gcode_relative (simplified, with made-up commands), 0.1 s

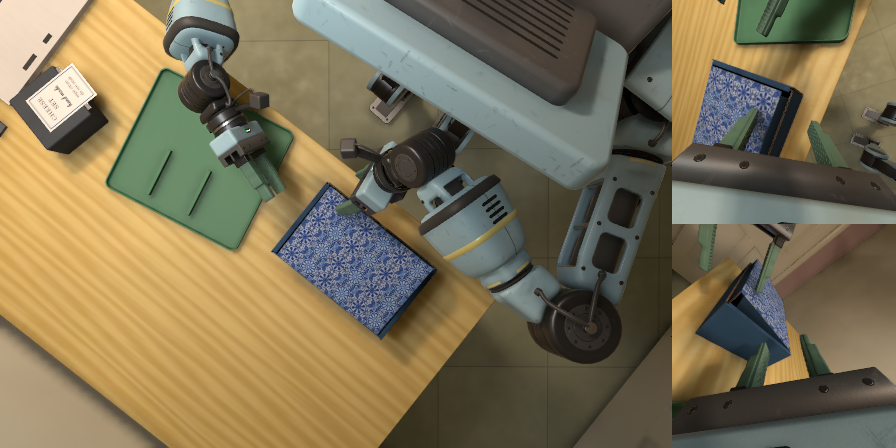R 498 -112 134, 33 93 -14, 40 0 92, 44. L 414 2 112, 44 -25 -86, -90 -12 -42, 70. Base. Camera 454 22 1015, 3 -1 -100, -61 79 -2

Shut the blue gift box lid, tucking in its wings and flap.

T1 G91 G1 X1.0 Y-21.6 Z1.0 A-0.9 B0.4 C-2.7 S43.8
T2 G91 G1 X-0.9 Y-0.3 Z-7.4 A0.0 B0.0 C0.0 S69.7
